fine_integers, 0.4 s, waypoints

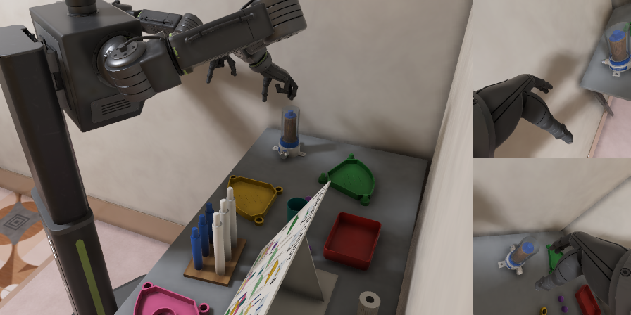R 530 -99 228, 0 1 -100, 91 -42 -1, 65, tips 13 2 106, 20 79 106, 5 80 105, -8 34 55, -18 33 49. L 493 148 217, 0 0 -100, -100 -1 0, 81, tips 13 11 103, 20 -89 104, 5 -89 105, -9 -34 56, -18 -32 50. Base. Camera -228 -1019 810, 46 69 -55, 82 -57 -3
52955,-9863,22814,-26379,-16936,-5,6457,1286,226,10589,1961,7855,10627,514,8032,10550,-825,3368,5476,-1775,3320,4935,49349,14820,21738,-22261,22133,-13,8060,1266,1061,10321,1971,-8895,10429,528,-8945,10526,-852,-3361,5561,-1758,-3244,5031,0,0,0

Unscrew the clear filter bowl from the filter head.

58442,-8629,20370,-29972,-9319,-58,7437,1293,-405,10432,1961,8278,10575,515,8314,10551,-826,3368,5609,-1771,3319,5067,49366,14852,21748,-22260,22137,-14,8060,1260,1028,10332,1976,-8898,10427,532,-8947,10526,-863,-3366,5513,-1720,-3212,5030,-2,3,4
